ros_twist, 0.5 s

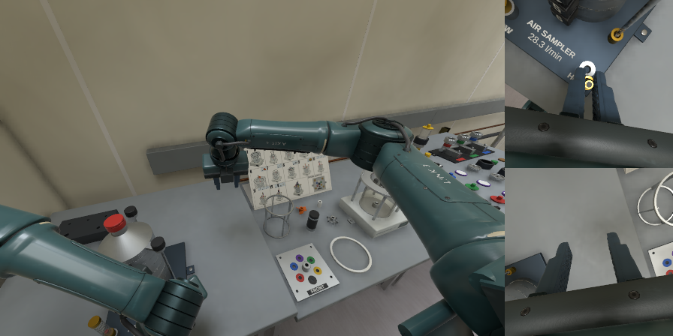R 545 -106 222, 34 -5 -94, -16 -99 -1, 42. L 334 77 81, 42 20 -89, 43 -90 -1, 10. Base. Camera 112 -30 572, 78 -28 -56, -34 -94 0

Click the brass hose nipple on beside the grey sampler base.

right_twist: {linear: {x: 0.000, y: 0.000, z: 0.000}, angular: {x: 0.00, y: 0.00, z: 0.00}}
right_gripper: {position: 0.042}
left_twist: {linear: {x: 0.027, y: 0.010, z: -0.023}, angular: {x: -0.01, y: -0.01, z: 0.00}}
left_gripper: {position: 0.000}
cmd_vel: {linear: {x: 0.000, y: 0.000}, angular: {z: 0.000}}
